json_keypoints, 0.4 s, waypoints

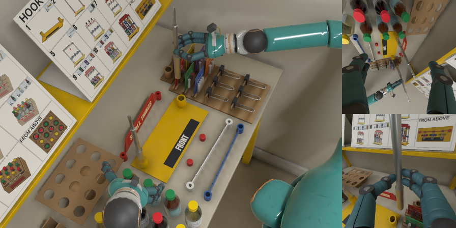R 590 -351 274, 91 37 -19, 38 -93 1, 8, tips 0 -14 145, 12 12 147, -12 12 146. L 481 95 303, 36 -54 -76, 93 12 35, 126, tips 0 75 145, 12 -74 147, -12 -74 147. Base. Camera 168 352 1208, 30 -44 -85, -88 -48 -6
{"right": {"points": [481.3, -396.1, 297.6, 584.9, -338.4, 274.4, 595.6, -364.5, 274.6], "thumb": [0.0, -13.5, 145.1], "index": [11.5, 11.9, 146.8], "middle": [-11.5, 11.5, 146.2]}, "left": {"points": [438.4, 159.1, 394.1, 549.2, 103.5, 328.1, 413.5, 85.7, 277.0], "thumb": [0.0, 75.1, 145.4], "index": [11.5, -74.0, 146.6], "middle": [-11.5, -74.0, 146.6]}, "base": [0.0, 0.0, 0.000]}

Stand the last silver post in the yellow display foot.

{"right": {"points": [463.9, -378.5, 239.3, 561.4, -312.0, 215.2, 571.3, -329.4, 215.4], "thumb": [0.0, 11.4, 131.7], "index": [11.5, -8.6, 137.7], "middle": [-11.5, -6.1, 137.6]}, "left": {"points": [438.3, 158.9, 394.4, 549.1, 103.3, 328.3, 413.4, 85.5, 277.2]}}
